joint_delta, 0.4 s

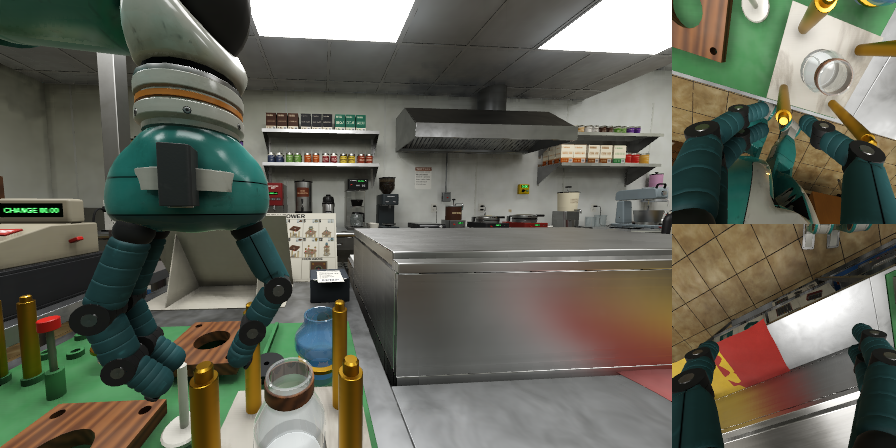R joints 103 89 -62 107 116 -109 -43, 377 -321 360, 0 0 -100, 0 100 0, 126, tips 0 -75 146, 12 74 147, -12 74 147. L joints 107 72 -86 136 -77 77 31, 307 167 183, 0 0 -100, 61 -80 0, 29, tips 0 24 145, 12 -23 147, -12 -23 147. Torso joints 481. Base. Head 19 4. Camera 195 30 283, 94 33 -7, 33 -95 0

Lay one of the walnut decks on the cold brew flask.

R500500500500500500501500 L523522526479552531462554t500530501i500470500m500470500 B500500500
